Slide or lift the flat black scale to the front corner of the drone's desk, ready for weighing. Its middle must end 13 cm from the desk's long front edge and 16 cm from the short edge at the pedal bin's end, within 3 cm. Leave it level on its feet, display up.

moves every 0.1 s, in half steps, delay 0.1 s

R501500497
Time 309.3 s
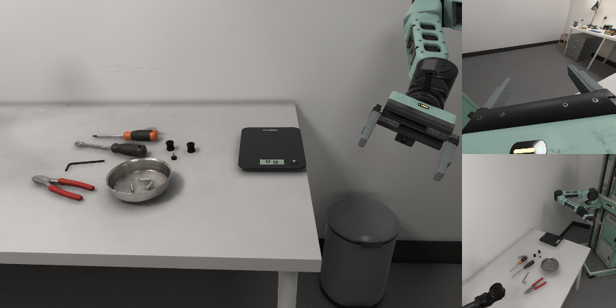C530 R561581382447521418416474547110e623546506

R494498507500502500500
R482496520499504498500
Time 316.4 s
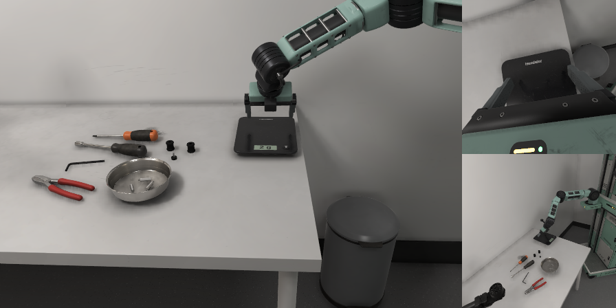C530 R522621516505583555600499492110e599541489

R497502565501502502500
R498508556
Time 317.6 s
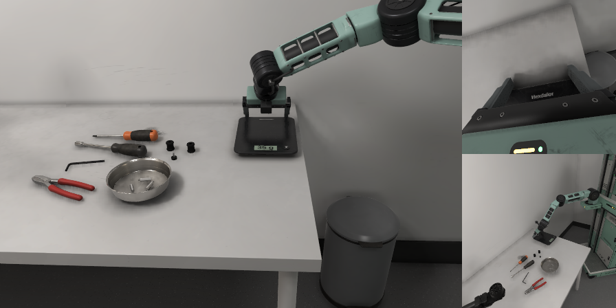C530 R522631531505583556600500491110e597550488

hold
R497502480
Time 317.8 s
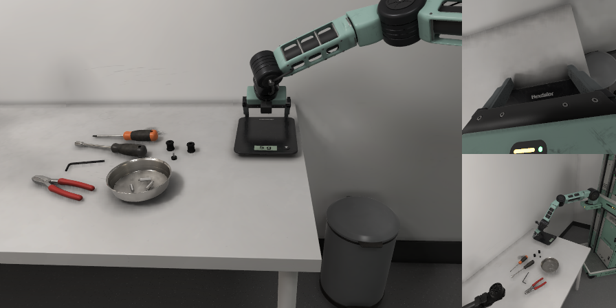C530 R522631531505583556600500491110e597550488

R492502462
R487502439497500499500
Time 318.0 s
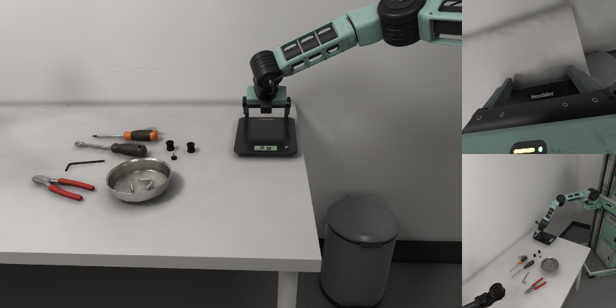C530 R521630530505583556600500491110e597550488

R483502423496500500500
R478504405e479502478
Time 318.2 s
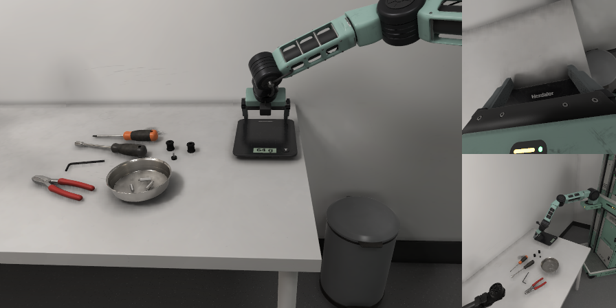C530 R521630526505583555600500491110e596550487

R476504393496498500500e480504476
R474504383e473502468
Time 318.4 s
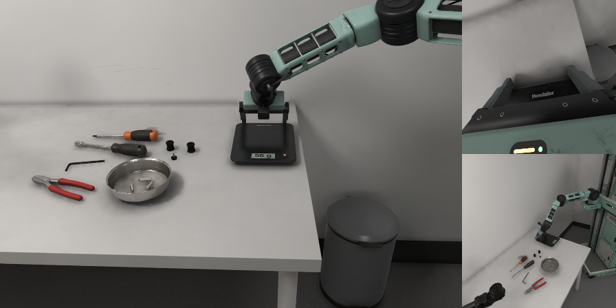C530 R518630516505583555600500491110e593549484

R472506382494498500500
R475504385
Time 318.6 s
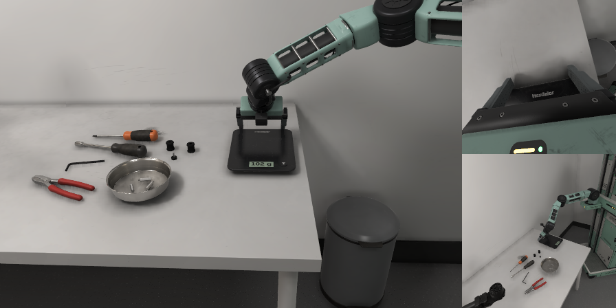C530 R515630505505584554600500492110e590549481

R475504385
R475504385
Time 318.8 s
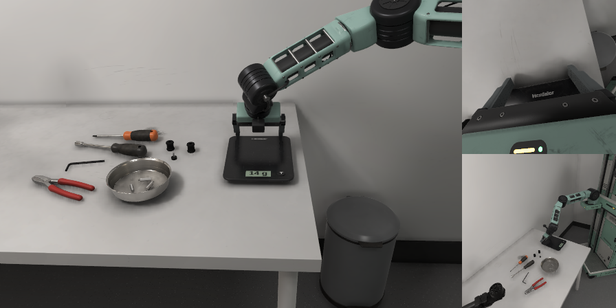C530 R513630495505584553600500492110e587549476

R476504387
R476504389496498501500
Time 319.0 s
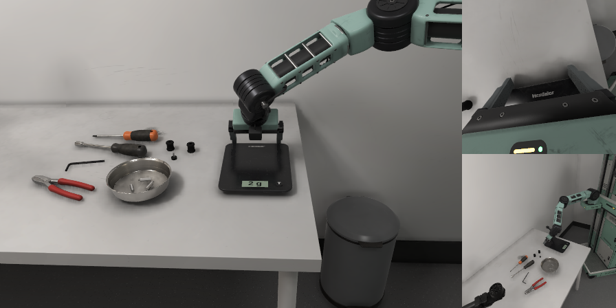C530 R510630484505585553600500492110e583549471

R476504387
R476504387
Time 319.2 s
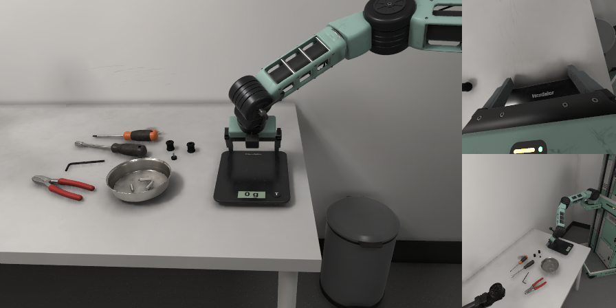C530 R508630476504585553600500492110e582549468

R476504389
R480504398498500501500
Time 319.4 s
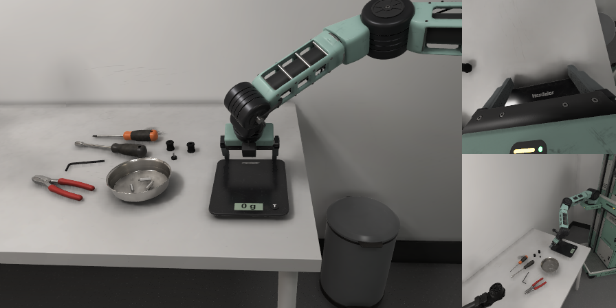C530 R506630466504585553600500493110e579550462

R482504410
R487504432
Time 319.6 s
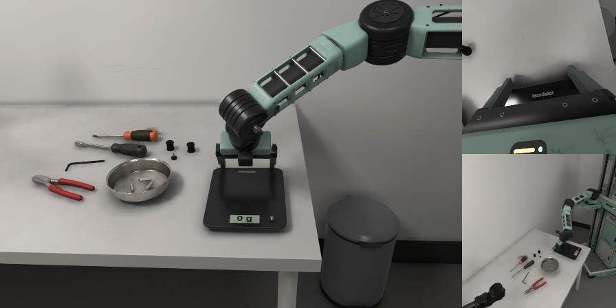C530 R503630454504585553600500493110e575552453

R491504450
R497504469
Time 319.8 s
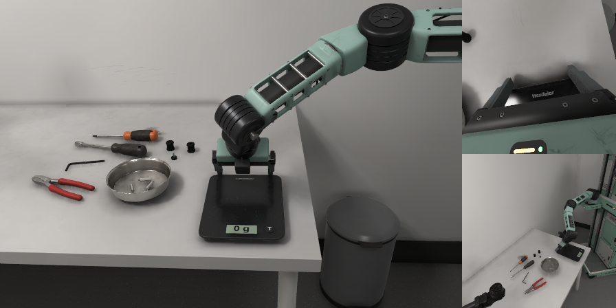C530 R502630449504585553600500493110e573552449

hold
hold
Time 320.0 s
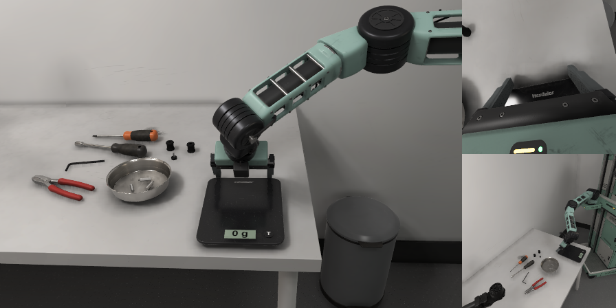C530 R502630447504585552600500493110e573552448

hold
R500488494
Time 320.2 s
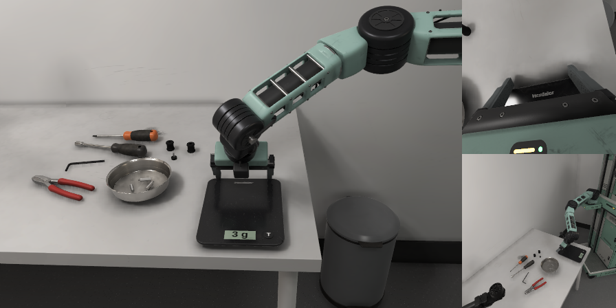C530 R502630447504585553600500493110e573552448

R500466494
R502432493498500501500
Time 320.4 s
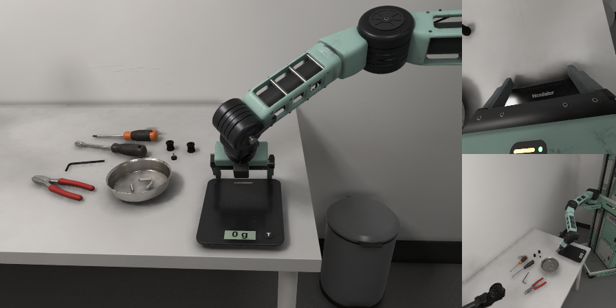C530 R501629446504585552600500493110e573551448

R505410492498500501500
R508396477
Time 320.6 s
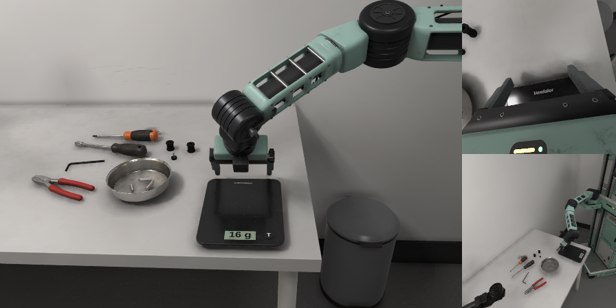C530 R502622446504586552600500493110e574545450

R512396463497500499500
R515400449497500499500
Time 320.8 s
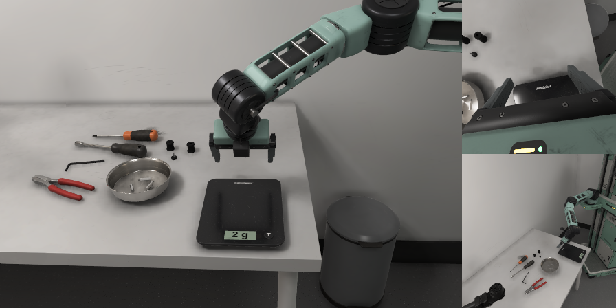C530 R502612443503586551600500493110e574539450

R514410447e502458489
R511432455e501470487
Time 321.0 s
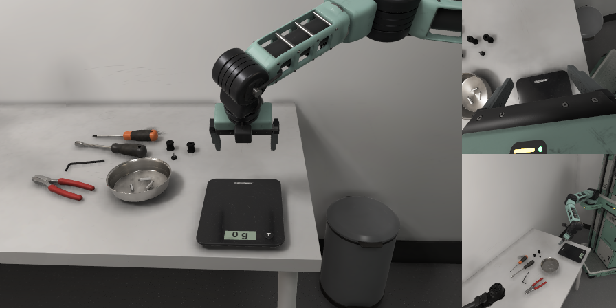C530 R504602438504586550600500493110e575534449

R509454469
R504474483
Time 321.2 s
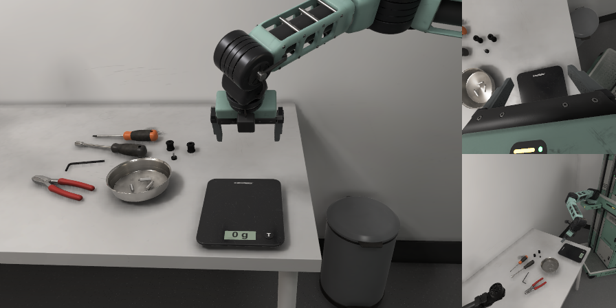C530 R505596434504586550600500493110e575531448

hold
R501498497498500501500
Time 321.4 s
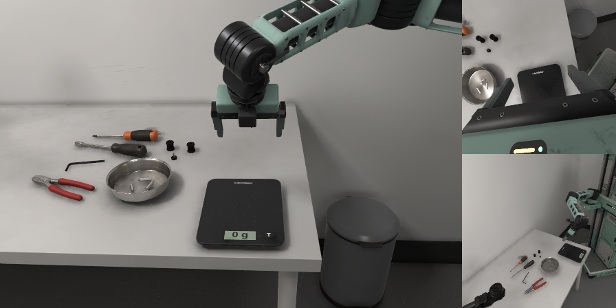C530 R505594433504586550600500493110e574531448

hold
R502498499
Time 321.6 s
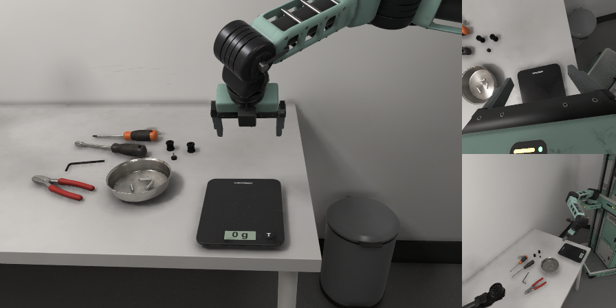C530 R505594433504587550600500493110e575531448

hold
hold
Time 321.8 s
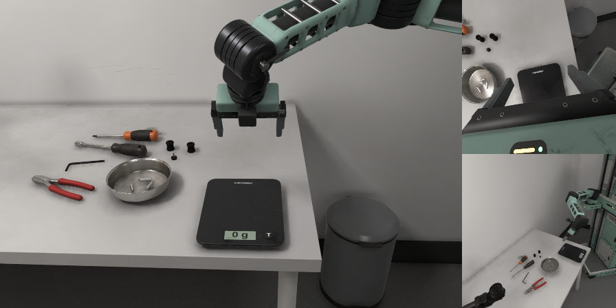C530 R505594433503587549600500493110e575531448

hold
hold
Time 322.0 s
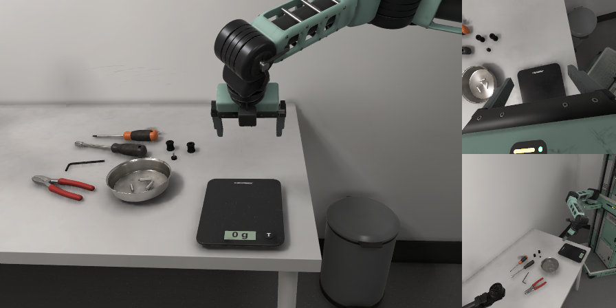C530 R505594433503587549600500493110e575531448

hold
hold
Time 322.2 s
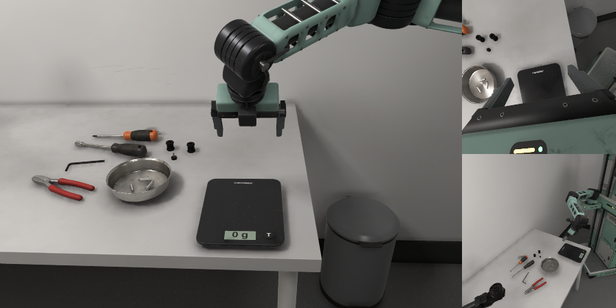C530 R505594433503587549600500493110e575531448

hold
hold
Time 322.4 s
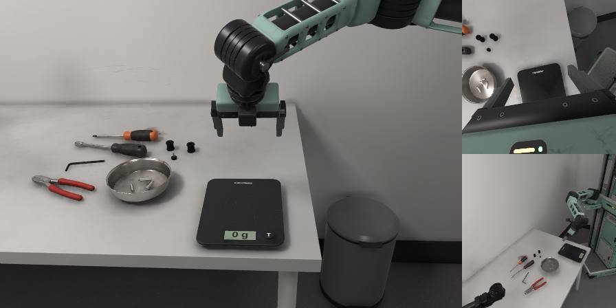C530 R505594433503587549600500493110e575531448

done
